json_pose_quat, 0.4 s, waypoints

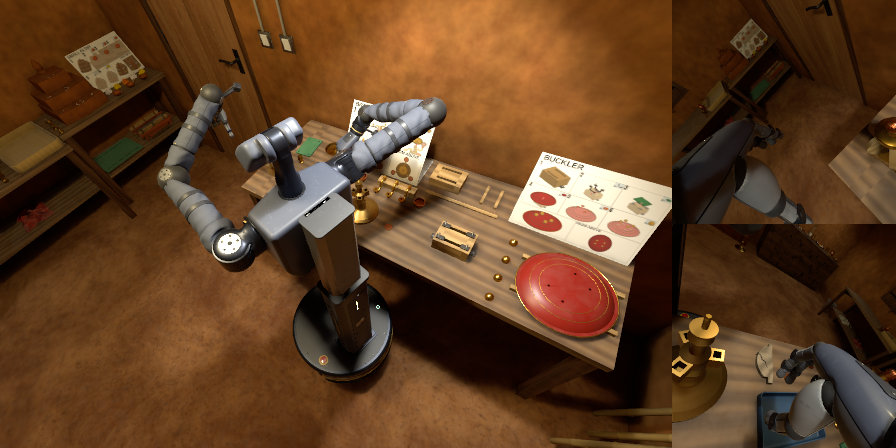R 270 -391 191, 1 6 -100, 25 97 6, 43, tips 15 18 125, 24 76 126, 7 75 125, -10 40 66, -21 40 59. L 609 -51 412, 0 0 -100, -100 0 0, 96, tips 15 12 123, 21 -106 124, 4 -106 125, -13 -107 122, -28 -104 102. Base. Camera -555 266 1165, 50 -33 -80, -67 -74 -12
{"right": {"position": [0.270, -0.391, 0.191], "rotation": [0.002, 0.129, 0.991, 0.030], "gripper": 0.043, "thumb": [0.015, 0.018, 0.125], "index": [0.024, 0.076, 0.126], "middle": [0.007, 0.075, 0.125], "ring": [-0.010, 0.040, 0.066], "little": [-0.021, 0.040, 0.059]}, "left": {"position": [0.609, -0.051, 0.412], "rotation": [0.001, 0.708, -0.707, -0.001], "gripper": 0.096, "thumb": [0.015, 0.012, 0.123], "index": [0.021, -0.106, 0.124], "middle": [0.004, -0.106, 0.125], "ring": [-0.013, -0.107, 0.122], "little": [-0.028, -0.104, 0.102]}, "base": [0.000, 0.000, 0.000]}

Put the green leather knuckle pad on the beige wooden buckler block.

{"right": {"position": [0.269, -0.391, 0.191], "rotation": [0.001, 0.131, 0.991, 0.032], "index": [0.024, 0.075, 0.126], "middle": [0.007, 0.075, 0.126], "ring": [-0.010, 0.041, 0.065]}, "left": {"rotation": [0.000, 0.708, -0.707, 0.000]}, "base": [0.000, 0.000, 0.169]}
